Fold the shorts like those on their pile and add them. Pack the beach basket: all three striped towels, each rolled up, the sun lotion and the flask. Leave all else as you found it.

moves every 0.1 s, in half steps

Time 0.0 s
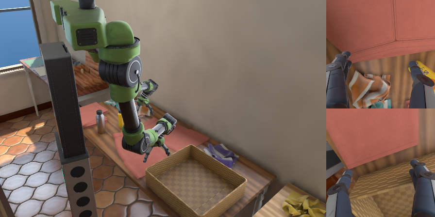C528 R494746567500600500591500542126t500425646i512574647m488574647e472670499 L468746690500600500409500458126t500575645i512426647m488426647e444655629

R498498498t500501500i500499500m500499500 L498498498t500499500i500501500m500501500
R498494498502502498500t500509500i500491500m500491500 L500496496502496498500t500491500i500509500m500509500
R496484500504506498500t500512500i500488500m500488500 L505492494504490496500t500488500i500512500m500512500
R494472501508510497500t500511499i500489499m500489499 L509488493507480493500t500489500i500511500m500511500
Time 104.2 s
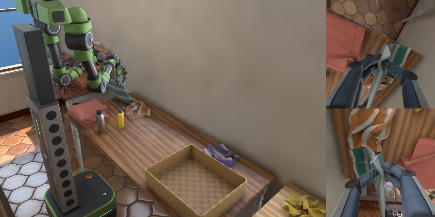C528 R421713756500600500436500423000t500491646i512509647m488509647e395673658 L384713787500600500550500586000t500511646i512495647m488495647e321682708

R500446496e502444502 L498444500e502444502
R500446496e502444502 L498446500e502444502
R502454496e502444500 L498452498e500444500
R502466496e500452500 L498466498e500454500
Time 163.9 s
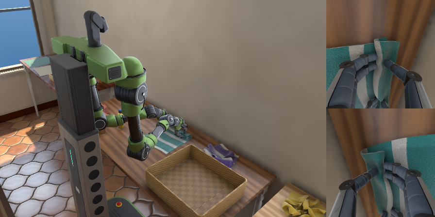C528 R540764652532591526430541442004t500490641i512511644m488511644e469722551 L511764681531591527569459559009t500513643i512486645m488487645e399723629

R506498505t500510496i500491497m500491497 L508498505t500505502i500497501m500496501
R507498507t500501501i500498500m500497500 L509498507t500508503i500495502m500494502
R511498511t500498502i500500501m500499501 L515498512t500504501
R515498512t500497502i500501501m500501501 L517498514
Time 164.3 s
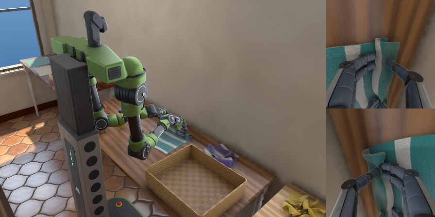C528 R541764654531591526430541442002t500490642i512510644m488509645e470722553 L513764683531591526569459559021t500520645i512481647m488482646e401723629

R515498512t500497502i500501501m500501501 L517498514
R513498509t500497502i500502502m500502501 L513500511
Rt500497502
hold
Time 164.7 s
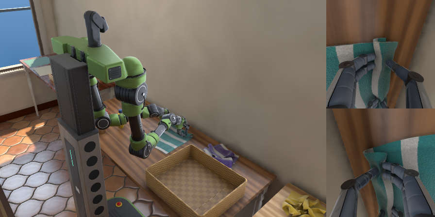C528 R543764655531591526430541442008t500487644i512512646m488511646e471722555 L515765685531591526570459559022t500520645i512481647m488481647e404722630

L500498500
hold
hold
R498492498495500506500t500499500i500501500m500501500 L498490500495500506500t500503500i500497500m500497500
R498484498491500511500t500496501i500504501m500505501 L496482498491500511500
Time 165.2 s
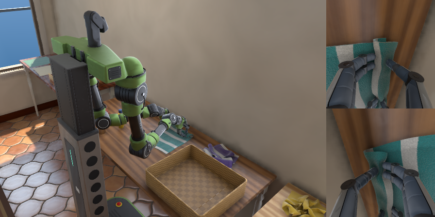C528 R543764655530592525429539441010t500485645i512513646m488512646e471722555 L515764685530592525570461560024t500521645i512480647m488480647e404722631

R500476500484500520500t500493501i500508501m500509501 L498474500484500520500
R502474502479500526500t500493500i500508500m500509500 L502474500479500526500
R509474509475500530500t500495500m500506500 L509476507475500530500
R516480516473500531500 L515480512473502531500
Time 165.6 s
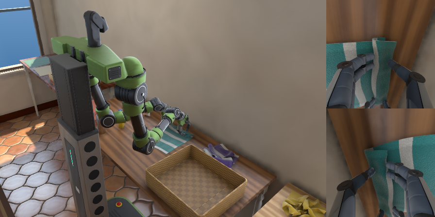C528 R544760656517598514425522438025t500478645i512521646m488521646e476720562 L516760685517598514574478563028t500523645i512478647m488479647e412721634

R524484521472500533500 L520484516472502533500
R528488523472500533500 L524488521472500533500
R528496523472500533500 L526496521472500533500
R526502523475500531500 L526504521473500531500
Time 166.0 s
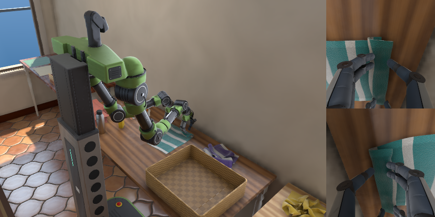C528 R548759659498600498423498436026t500478645i512521646m488521646e486714575 L519759688498600499576502565028t500523645i512478647m488478647e426716641

R522514518475500530500 L522514518475500530500
R517524514479500526500 L517524514477500528500
R509530507484500520500 L509530507484500520500
R504530502491500513500 L502528502489500513500
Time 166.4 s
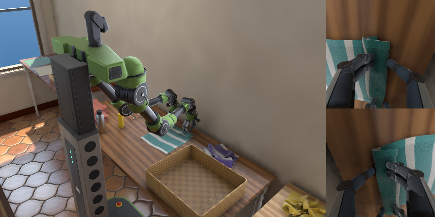C528 R551763661484598487425479437026t500478645i512521646m488521646e495706586 L522763690484598487575521563028t500523645i512478647m488478647e439708648

R498524498 L498524500
R498516498498500502500 L498516498
R498510498 L498510498
hold
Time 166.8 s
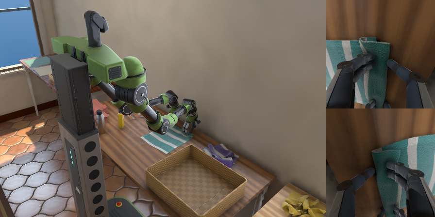C528 R551766661482597485425477438026t500478645i512521646m488521646e497704588 L522766690482597485574523563027t500523645i512479647m488479646e441707650

R498502500
hold
Rt500499500 Lt500500501
Rm500501501
Rt500504500i500496500m500496500 Lt500496501i500505500m500505500
R496500498500500502500 L496502498500500502500t500495500
Rt500504500i500496500m500495500 L494502495498500504500t500495500i500505500
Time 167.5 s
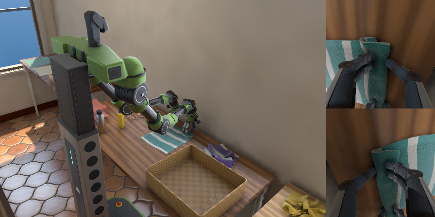C528 R550766661482597485425476438020t500481645i512519646m488519646e497704588 L522766690482597485574524563020t500519646i512481647m488481647e441707650

R494500495498500502500t500504500i500495500m500495500 L494502495t500495500i500506500m500505500
Rt500504500m500495500 L494502495t500495500i500506500m500505500
R494500495500500500500t500504500i500495500m500495500 L494500495500500500500t500495500i500506500m500505500
R494498495502500496500t500504500i500495500m500494500 L494500495504500496500t500495500i500507500m500506500
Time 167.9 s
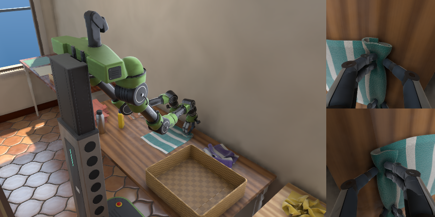C528 R550766661481597484425476438012t500486645i512515647m488515647e497704588 L521766690481597484574525562012t500514646i512485648m488485647e441706650

R495498493507500493500t500504500i500495500m500494500 L492500495507500491500t500495500i500507499m500506500
R493496493511500487500t500504500i500494499m500494499 L493498493511500487500t500494499i500508499m500507499
R493496493516500482500t500505500i500494499m500493499 L491496493514500481500t500495499i500508499m500508499
R493496493514500483500t500505500i500494500m500493499 L493498493514500483500t500498499i500503499m500508499
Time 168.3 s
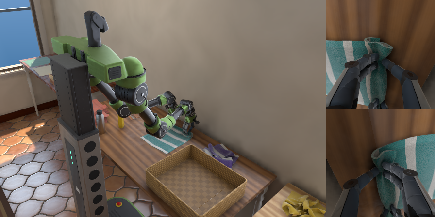C528 R549766660488599490424485437004t500489646i512511647m488510647e493708584 L521765689488599490576516564006t500512647i512489648m488489648e437710647

R496498496509500487500t500506500i500495500 Lm500508499
Rt500504499i500494499m500493499 L496500498t500496498i500504498m500503498
Rt500502499i500493499m500493499 L498500500502500498500t500487494i500510496m500509495
Ri500493499m500498499 Lt500478489i500517493m500515492
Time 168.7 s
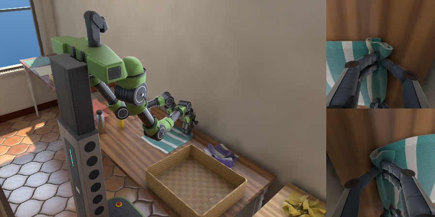C528 R549765660492599493424489436003t500489647i512509648m488509648e491710581 L520765689491599493576512564005t500512646i512490647m488491647e433712645

Ri500492499 Lt500473485i500521490m500520490
R498500498t500504498i500497498m500496498 Lt500475486
Rt500514494i500490495m500489496
Rt500522488i500484491m500482492
Rt500527485i500479489m500478490
hold
Rm500480490
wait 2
R500498498505500494500 L498496500505500494500
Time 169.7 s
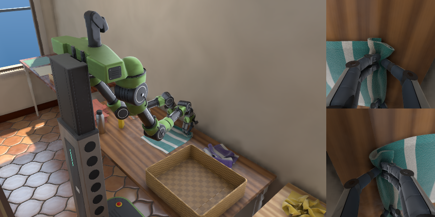C528 R549765660492599493424490436000t500490646i512506647m488506647e491710581 L520765689491599493576511564001t500510645i512492646m488492646e433712645

R498492498509500489500 L498492498509500487500
R496486496516500480500 L496486498518500480500
R494480495523500472500 L494480495523500472500
R495478493527500469500 L494478495527500469500
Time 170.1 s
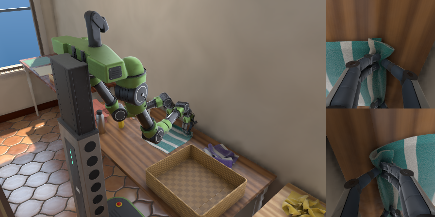C528 R549764660498600499423498436000t500490646i512506647m488506647e487714576 L520764689498600499576502564001t500510645i512492646m488492646e428715642

R495476493528500467500 L493476493528500467500
R493478491528500465500 L491478493530500467500
R491480491528500465500 L491480493528500465500
R489484491528500465500 L489484491528500465500
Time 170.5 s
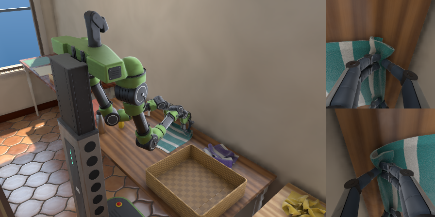C528 R548761660517598514425522438000t500490646i512506647m488506646e479719566 L520761688516598514575478563001t500510645i512492646m488493646e416720636

R487486489530500467500 L487486491528500465500
R485492486530500467500 L483490488530500467500
R482496484530500467500 L481494486530500467500
R478498480528500465500 L478498482530500467500
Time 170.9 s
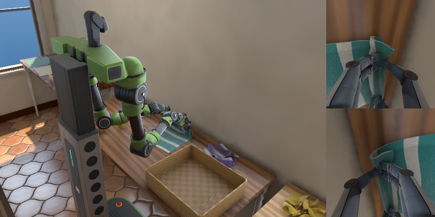C528 R547758658535589529431546443000t500490646i512505647m488505646e472722555 L518758687534589529568455558001t500510645i512493646m488493646e404722630

R474500477528500465500 L474500477528500465500
R470500475528500465500 L469502475528500465500
R467502472528500467500 L465504472528500467500
R467504472525498470500 L465506470525502470500
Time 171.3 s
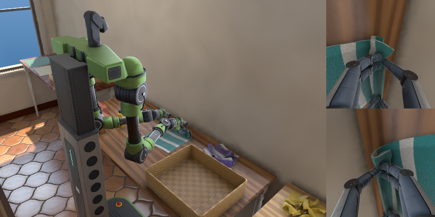C528 R543758655551575542442566452000t500490646i512505646m488505646e465723545 L515758684550575543557434549000t500511645i512493646m488493646e392723626

R467506472521498474500 L467508472523502476500
R469512475516500480500 L469512473516502480500
R470518475514500485500 L470516475514500483500
R474520477509500489500 L474518479509500487500
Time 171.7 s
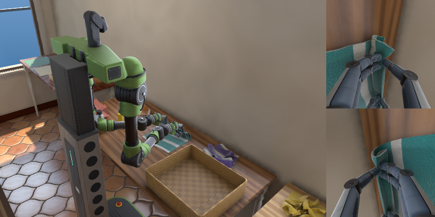C528 R538760651561561551453579461000t500490646i512505646m488505646e462723537 L509760679560562551547421540000t500511646i512493646m488494645e385723624

R478516482507500491500 L478518482507500491500
R485510488 Lm500517492
hold
hold
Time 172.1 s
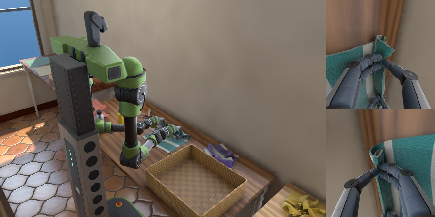C528 R535762648563557553456582463000t500490646i512505646m488505646e461723535 L507762677563558552544418537000t500511646i512493646m488494645e382722624

hold
hold
R498498496493500509500t500523487i500484491m500484492 L496498498493498509500t500477488i500515493m500515493
R498498496486500519500t500512493i500494496m500494496 L494498497486498519500t500488494i500506497m500505497
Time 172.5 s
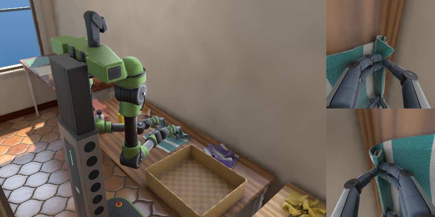C528 R535762648562560552454580462000t500490646i512505646m488505646e461723535 L506762677561560552545420539000t500511646i512493646m488494645e382722624

R498496496479500526500t500499498i500506499m500506500 L494496495479500524500t500500498i500496500m500495500
R496496496477500526500t500494500i500510501m500510501 L494496495477500526500t500505500i500492501m500492501
R496494498477500528500t500494500i500510501m500510501 L496496496477500528500t500506500i500492501m500492501
R494496497477500528500t500495501m500507501 L496496496477500528500m500494501
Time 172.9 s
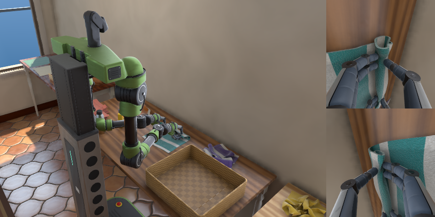C528 R535762647552574543443567453013t500485645i512514647m488515646e461723536 L505762677551574544556433549014t500516645i512485647m488486646e383722624

R494496497477500528500i500502500m500502500 L496496496477502528500t500502500i500498500m500498500
R492498497477498528500t500500501 L499496494477502528500
R494498497484498520500m500499500 L499498494484502520500t500499500i500501500m500501500
Rt500501500 Lt500498499i500502499m500502499
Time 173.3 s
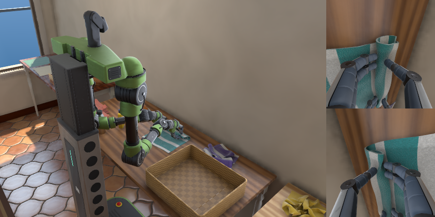C528 R534762647541584535435554446015t500484646i512516647m488516646e463723540 L505762676541584535564446555016t500517645i512484647m488484646e387723625

Lt500495498i500505499m500504499
Lt500493497i500506498m500506498
Lt500494498
Lt500497499m500503499
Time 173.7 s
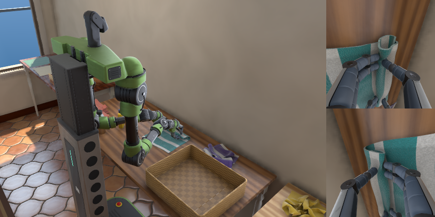C528 R533762647540585534434552445014t500484646i512516647m488515646e463723540 L505762676540585534565448555004t500511643i512489645m488490645e388723625

Lt500500501i500501500m500500501
Li500500501m500499501
R498500498496500504500t500492500i500507500m500507500 L496498500496500504500t500502501i500498501m500498501
R494498495489500511500 L494498497489500513500t500506501i500495501m500494501
R492498495484500518500m500506500 L492498495484500520500t500510502i500491501m500490501
R491498493479500524500 L493500493479500524500t500510501i500490500m500490500
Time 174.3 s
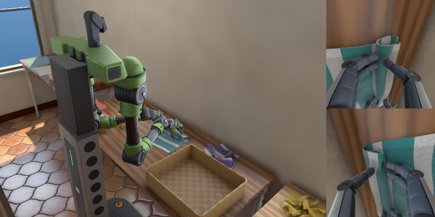C528 R533762646536589530432546443027t500477646i512522647m488521647e464723542 L504762675535589530568454558015t500517645i512485646m488484646e390723625

R491500493479500526500 L491500491479500526500i500493500m500493500
R491500493477500526500 L491500491479500526500
R490498495482500522500 L493498491482502522500
L495498493t500501500
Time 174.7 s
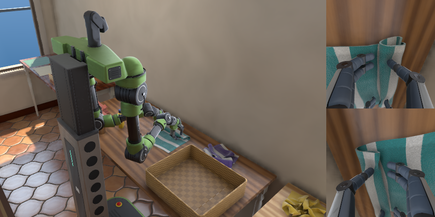C528 R531763645523596519427529439029t500476646i512522647m488522647e467723547 L503763674522596519573471562028t500523645i512478646m488478646e395723627

hold
hold
hold
hold
